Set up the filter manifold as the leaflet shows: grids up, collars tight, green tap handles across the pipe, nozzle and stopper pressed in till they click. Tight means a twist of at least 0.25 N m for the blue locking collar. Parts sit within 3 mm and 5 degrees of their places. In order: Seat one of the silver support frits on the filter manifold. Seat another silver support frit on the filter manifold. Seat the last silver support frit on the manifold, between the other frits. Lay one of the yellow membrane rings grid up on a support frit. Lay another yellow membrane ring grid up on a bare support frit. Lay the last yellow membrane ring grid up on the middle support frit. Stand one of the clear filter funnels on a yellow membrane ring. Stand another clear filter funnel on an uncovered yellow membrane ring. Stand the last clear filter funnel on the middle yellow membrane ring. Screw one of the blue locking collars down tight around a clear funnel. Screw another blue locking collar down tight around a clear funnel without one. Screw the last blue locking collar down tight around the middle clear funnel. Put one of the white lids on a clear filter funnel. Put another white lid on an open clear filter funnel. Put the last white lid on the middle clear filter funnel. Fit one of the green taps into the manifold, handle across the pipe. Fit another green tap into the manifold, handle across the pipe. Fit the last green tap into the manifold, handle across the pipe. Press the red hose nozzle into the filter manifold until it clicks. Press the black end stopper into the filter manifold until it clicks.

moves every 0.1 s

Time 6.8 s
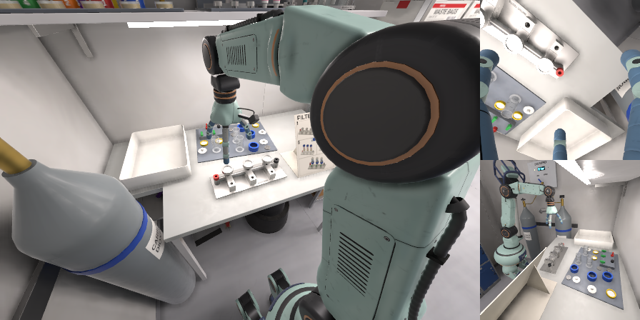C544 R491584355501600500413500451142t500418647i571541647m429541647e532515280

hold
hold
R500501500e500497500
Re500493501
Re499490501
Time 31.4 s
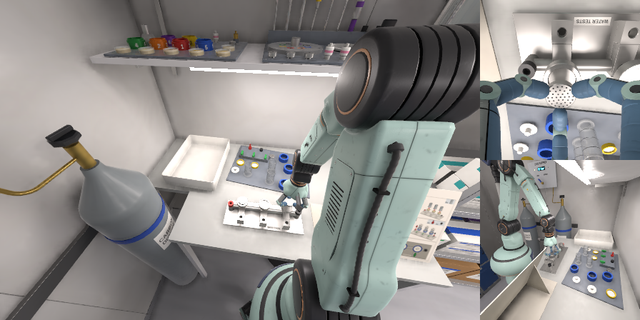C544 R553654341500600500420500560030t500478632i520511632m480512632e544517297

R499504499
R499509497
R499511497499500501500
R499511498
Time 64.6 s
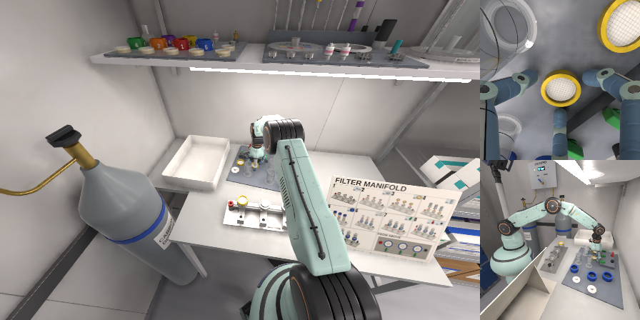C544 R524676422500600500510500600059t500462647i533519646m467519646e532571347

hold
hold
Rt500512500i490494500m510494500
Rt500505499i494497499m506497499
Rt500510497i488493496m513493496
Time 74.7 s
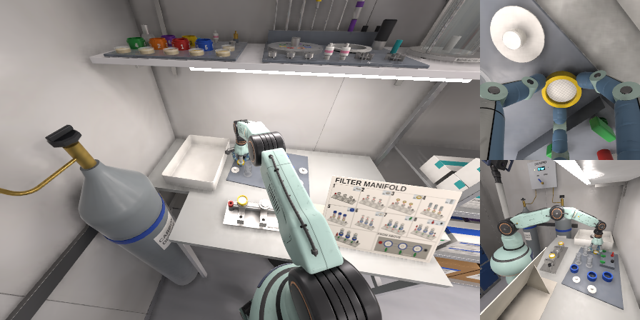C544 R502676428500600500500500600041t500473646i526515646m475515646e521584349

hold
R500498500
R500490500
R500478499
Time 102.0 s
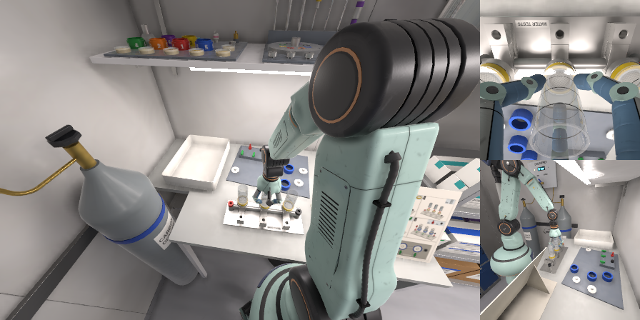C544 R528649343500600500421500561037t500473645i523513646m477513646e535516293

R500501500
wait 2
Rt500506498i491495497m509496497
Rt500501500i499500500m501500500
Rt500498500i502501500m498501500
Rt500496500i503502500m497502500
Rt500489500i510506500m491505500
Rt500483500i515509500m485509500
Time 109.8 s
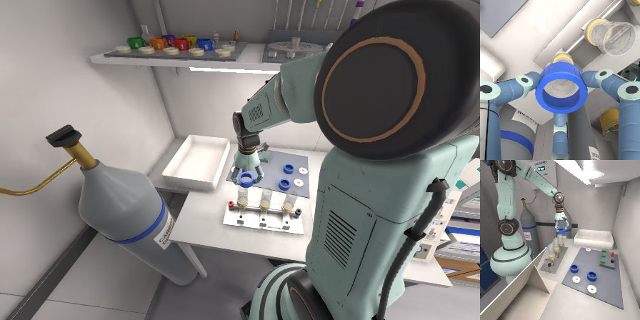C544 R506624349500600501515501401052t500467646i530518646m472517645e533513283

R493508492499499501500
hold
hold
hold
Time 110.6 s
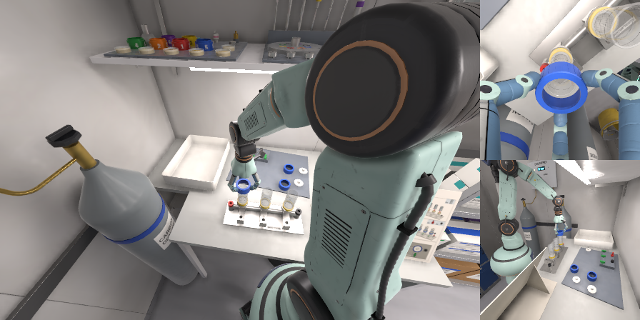C544 R504630347500600500515500401052t500467646i531518646m472517645e531514285

R500515500
R500512500
R500507500
hold
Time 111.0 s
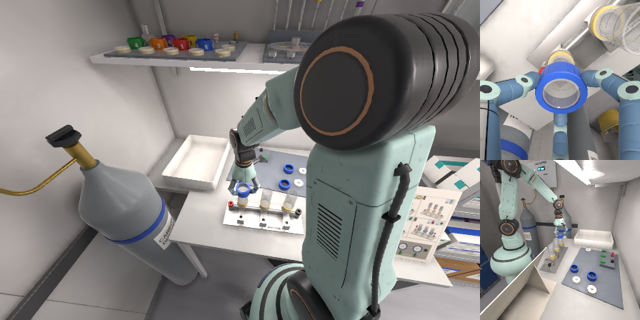C544 R504635347500600500515500401052t500467646i531518646m472517645e530515288

hold
R500513500
R500527500
R500535500
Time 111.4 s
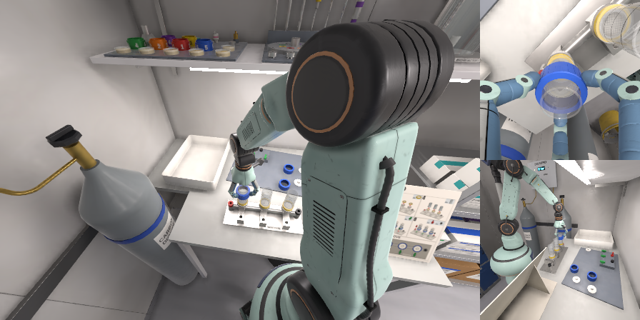C544 R504641347500600500515500401052t500467646i531518646m472517645e528517292

R500534500
R501529499
R500520500500504500500
R500510500500522500500
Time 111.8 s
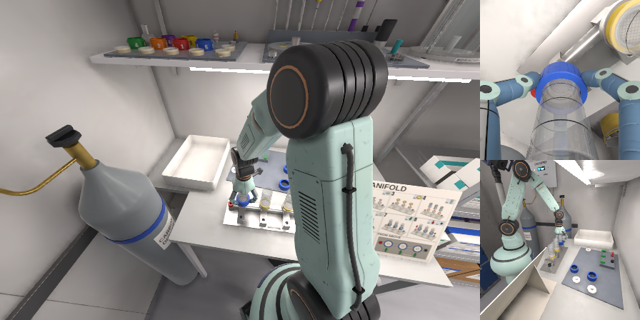C544 R504654347500600500513500401052t500467646i531518646m472517645e524521301

R500503500500541500500m537478477
R501501500500549500500
R501500499500551500500
R501500499500551500500
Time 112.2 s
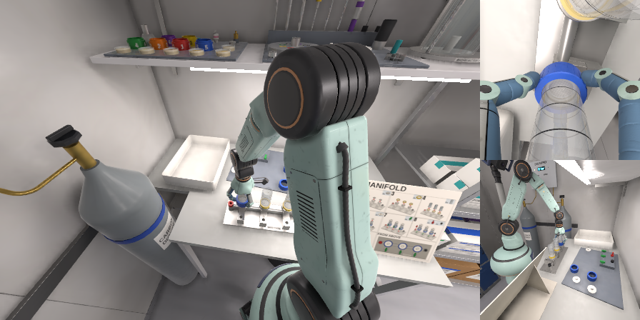C544 R504654347500600501448500415052t500467646i531517646m472517645e524521301

R501500499499552500500
R501500499499552501500
R501500499500551501500
R501500499500552500500
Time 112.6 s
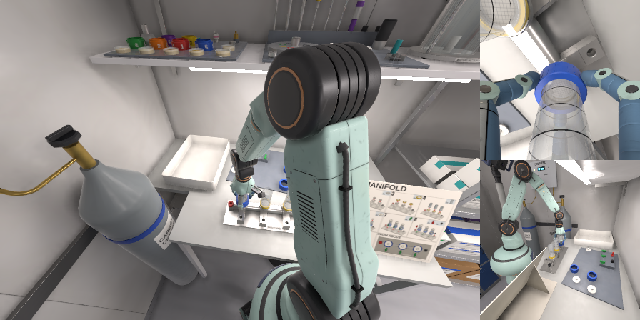C544 R504654347500600501403500476052t500467646i531517646m472517645e524521301

R500500499499551500500
R500500499499552501500
R500500499500552501500
R500500499500552501500
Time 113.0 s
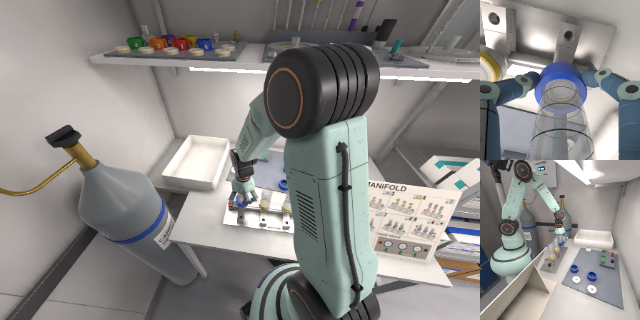C544 R504655347501600500414501551052t500467646i531517646m472517645e524521301

R500500500500551501500
R499500500500551501500
R499500500500552501500
R499500500500552501500i461476475
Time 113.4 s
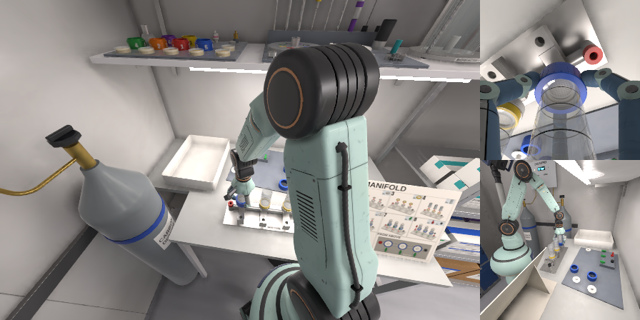C544 R504655347500600500474501597052t500466646i531517646m472516645e524522301

R499500500500552500500
R499500501500551500500
R499500501501551501500
R500500501501552501500
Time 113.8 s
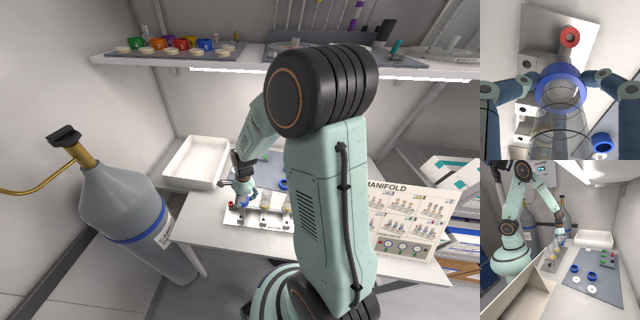C544 R504655347500600499550500587052t500466646i530517646m471516645e524522302

R500500501500551500500
R499500501500551500500m536478478
R500500501501551500500
R500500501501552500500
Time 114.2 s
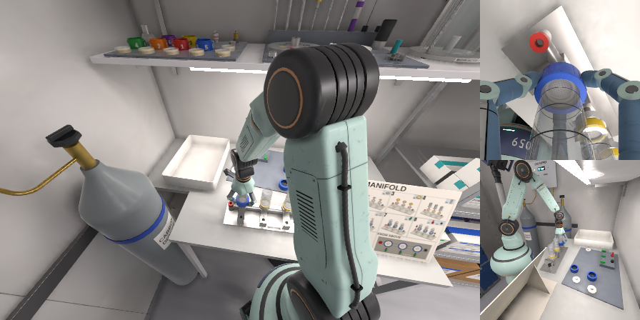C544 R504655347500600499596500527052t500466646i530517646m471516645e524522302

R500500501500552500500
R500500501500551500500
R500500501500551500500
R501500501500551500500
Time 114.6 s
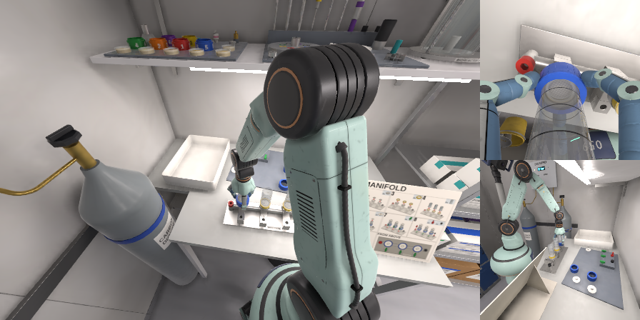C544 R504655347500600500587500451052t500466646i530517646m471516645e524522302

R501500501500548500500
R501500501500530500500
R501500501500510500500
hold
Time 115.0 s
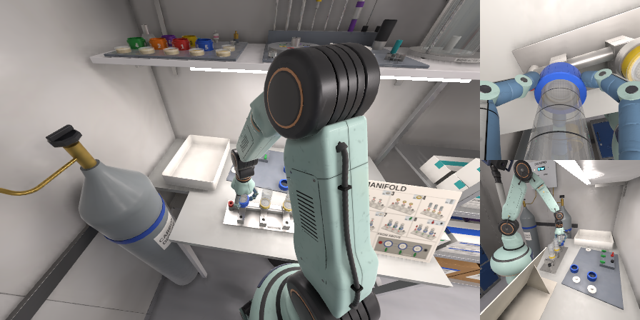C544 R504655347499600500557500418052t500466646i530517646m471516645e524521302

hold
R500500500500500500500
hold
hold
hold
R500500500500500500500
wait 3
Rt500524491i471481485m528484487
Rt500507498i491494497m509495498
Rt500499500i501500500m499500500
Rt500497500i503501500m497501500
Rt500496500i503502500m497502500
hold
hold
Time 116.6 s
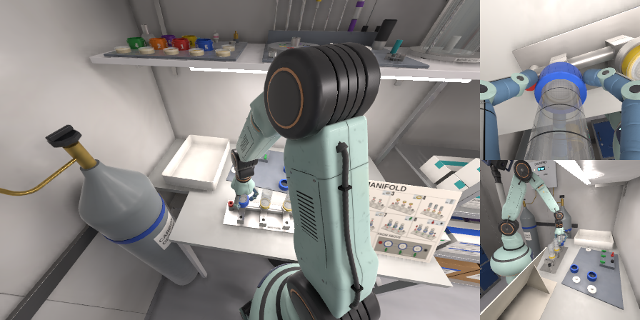C544 R503655347499600500556500417061t500461646i534520646m467518646e524521301

Rt500499500i501501500m498502500
R500500500500495500500t500498501m498502501
R501500500500476499500m498502501
R501500501500457499500i501500501
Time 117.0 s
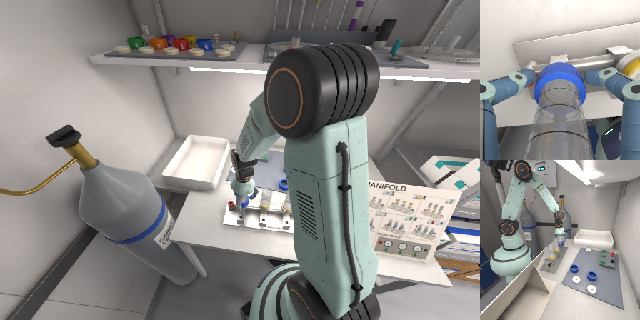C544 R504655347500600500575500433064t500459647i534520646m465520647e524522301

R500500501500450500500m499501500
R500500500500448500500
R500500500501449500500
R500500500501449500500
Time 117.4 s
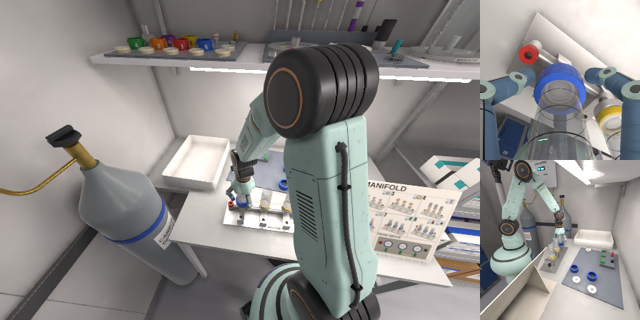C544 R504655347500600500600500505066t500459647i535520647m465521647e524522302

R500500500500449500500
R500500500500448500500
R500500500500449500500
R500500500500448500500
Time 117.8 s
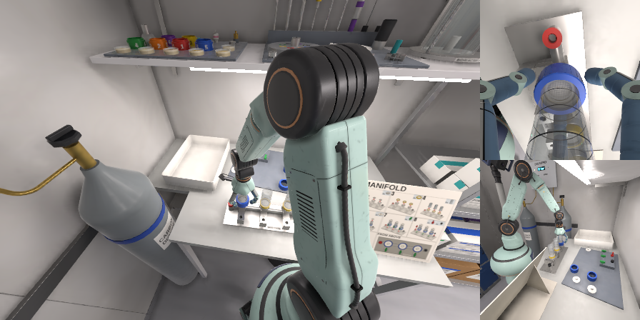C544 R504655347500600500567500574066t500459647i535520647m465521647e524522301

R500500500500448500500
R500500500500449499500
R500500500501449499500
R500500500500449500500
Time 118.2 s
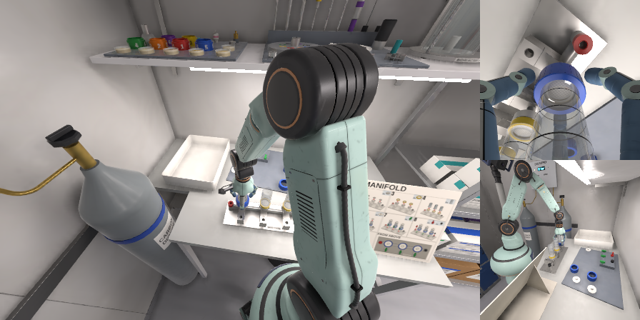C544 R504655347500600500495500600066t500459647i535520647m465521647e524522301

R500500500500449500500
R500500500500448500500
R500500500500449500500
R500500500500449500500
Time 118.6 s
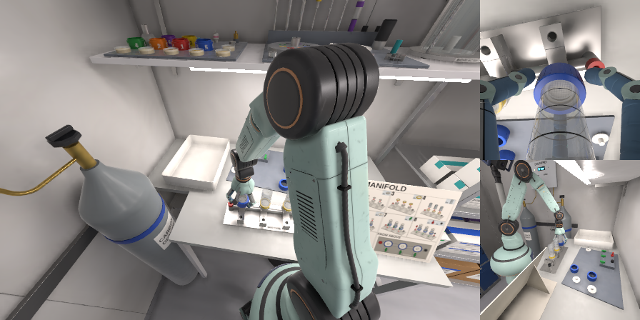C544 R504655347500600500426500567066t500459647i535520647m465521647e524522301

R500500500500448500500
R500500500501448499500
R500500500501448499500
R500500500500448500500
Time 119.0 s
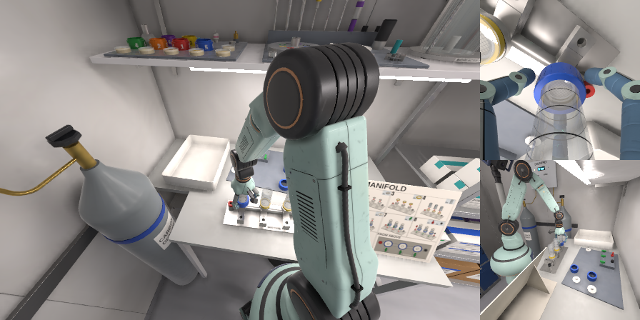C544 R504655347500600500400500496066t500459647i535520647m465521647e524521301

R500500500500449500500
R500500500500448500500
R500500500500448499500
R500500500500449499500
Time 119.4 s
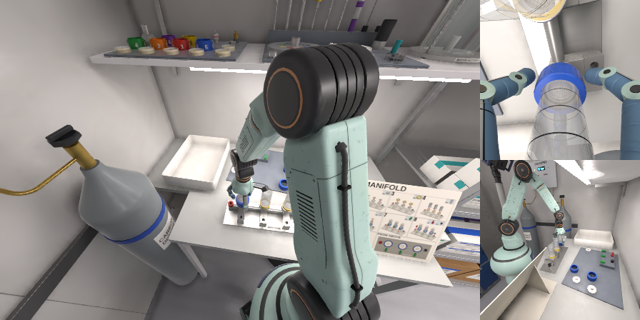C544 R504655347500600500432500426066t500459647i535520647m465521647e524522301

R500500500500448500500
R500500500501448500500
R501500500501448500500
R500500500500454500500
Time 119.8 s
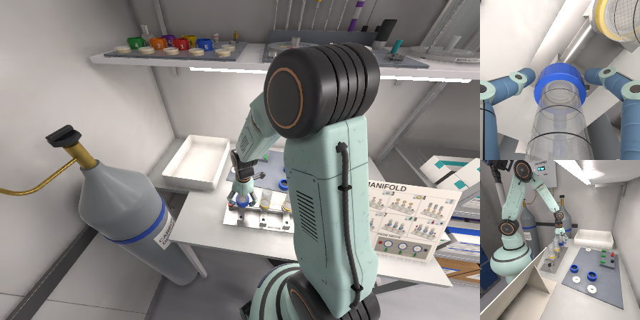C544 R504655347500600500503500400066t500459647i535520647m465521647e524521301

R500500500500472500500
R500500500500491500500
hold
hold
Rt500505500i495497500m506496500
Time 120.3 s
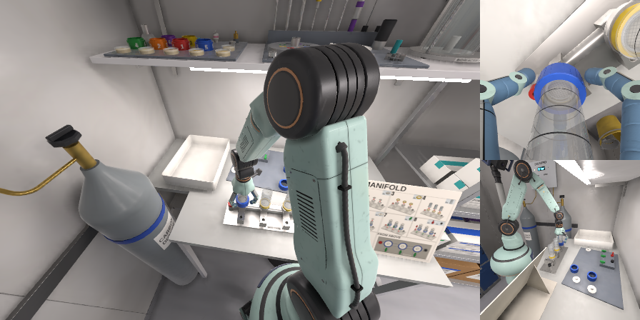C544 R504655347500600500519500402066t500459647i535520647m465521647e524522301

Rm509495500
Rt500505500i495497500m504497500
Rt500505500i495497500m500499500
Rt500508498i490494497m510494497
Rt500521492i473485488m527484488
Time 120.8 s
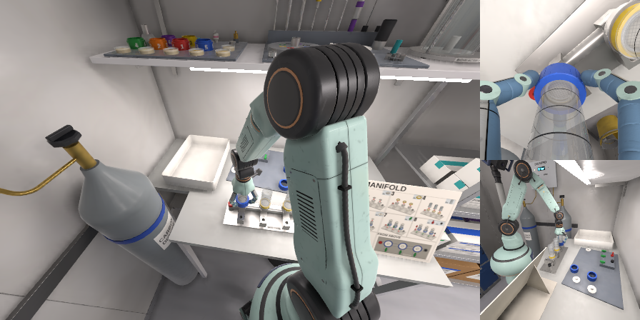C544 R504655347500600500519500402054t500465647i530517647m469518647e524522301

Rt500533484i461478475m541477475
Rt500535483i458476472m542476472
R500499500500505500500
R501499500500524500500
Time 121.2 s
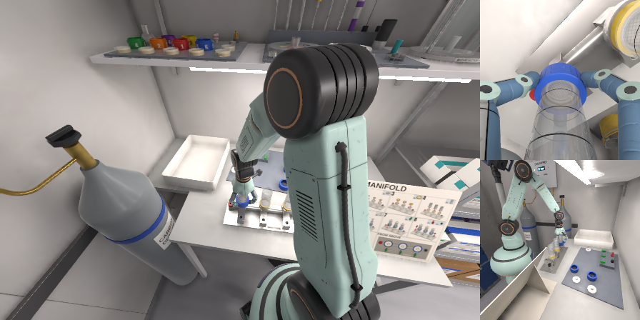C544 R504655347500600500511500401052t500467646i529518646m471517646e524522301

R501499500500543500500
R500499500500550500500t500533484
R500499500500551500500
R500499500500552500500
